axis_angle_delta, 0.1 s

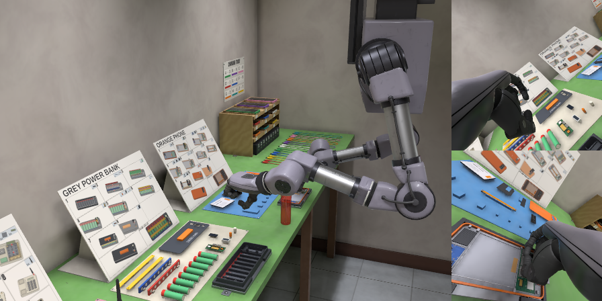R 309 -352 8, 1 0 -100, 92 -39 1, 0, tips 16 40 108, 21 50 109, 5 44 74, -11 40 66, -27 38 59. L 429 230 203, 45 -21 -86, -78 36 -50, 10, tips 16 -29 108, 22 -64 110, 5 -43 74, -11 -40 66, -27 -37 59. Base. Camera 144 1484 758, 23 -93 -30, -97 -23 -2

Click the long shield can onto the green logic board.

right position: -0.4 0.1 -1.0; rotation: 0.07 0.97 -0.21 0.8; thumb: 0.0 0.3 0.1; index: 0.0 0.0 0.1; middle: 0.0 0.0 0.0; ring: 0.0 0.0 0.0; little: 0.0 0.0 0.0
left position: -0.1 0.0 0.0; gripper: 1.1; thumb: 0.0 0.1 0.0; index: 0.0 0.0 0.0; middle: 0.0 0.0 0.0; ring: 0.0 0.0 0.0; little: 0.0 -0.1 0.0
base: 0.0 0.0 0.0
